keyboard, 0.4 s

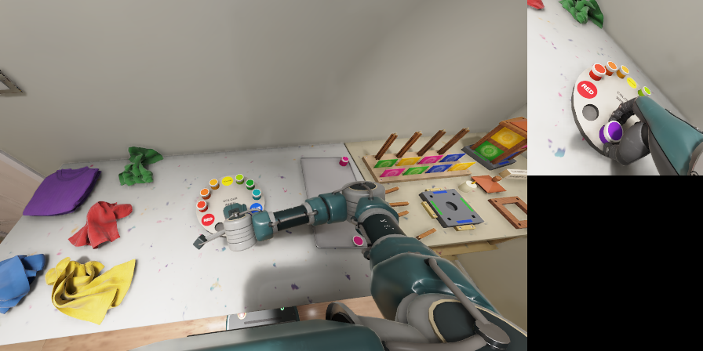R -107 614 246, 1 100 1, -35 -1 94, 31, tips 15 22 125, 25 69 126, 6 67 125, -10 43 57, -22 42 51. Base. Camera 654, 0 79 61, 100 0 0

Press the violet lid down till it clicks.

> r23 s1 j1 z14 thumb 0 -6 0 index 0 8 0 middle 0 8 0 ring 1 -1 4 little 0 -1 2
